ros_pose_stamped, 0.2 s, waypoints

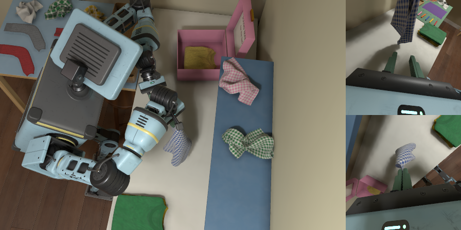R 492 -66 1143, 14 2 -99, -63 -77 -11, 2. L 410 79 994, 40 -71 -58, -87 -49 -1, 34. Base. Camera 578 -639 2399, -7 43 -90, 99 13 -1
right_pose: {position: {x: 0.4920, y: -0.0660, z: 1.1428}, orientation: {x: -0.938, y: 0.338, z: -0.063, w: 0.036}}
right_gripper: {position: 0.0016}
left_pose: {position: {x: 0.4098, y: 0.0788, z: 0.9935}, orientation: {x: 0.764, y: -0.452, z: 0.399, w: 0.229}}
left_gripper: {position: 0.0335}
base: {forward: 0.0000, left: 0.0000, turn_left: 0.000}

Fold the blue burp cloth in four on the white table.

right_pose: {position: {x: 0.4913, y: -0.0661, z: 1.1428}, orientation: {x: -0.938, y: 0.339, z: -0.063, w: 0.036}}
right_gripper: {position: 0.0008}
left_pose: {position: {x: 0.4099, y: 0.0788, z: 0.9936}, orientation: {x: 0.764, y: -0.452, z: 0.399, w: 0.229}}
base: {forward: 0.0002, left: 0.0002, turn_left: 0.000}
